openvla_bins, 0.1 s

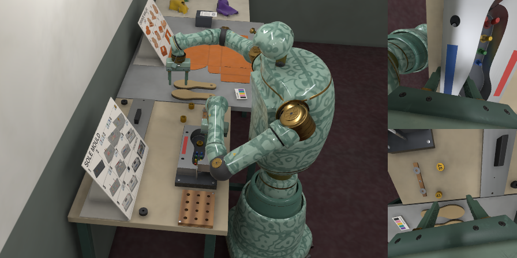R -76 -225 2078, -4 79 61, -100 -1 -5, 65. L 84 71 1866, -4 79 61, -98 -16 14, 48. Base. Camera 1262, 4 -79 -61

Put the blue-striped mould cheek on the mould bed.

128 128 128 128 128 128 151 128 128 128 128 128 128 88 128 128 128
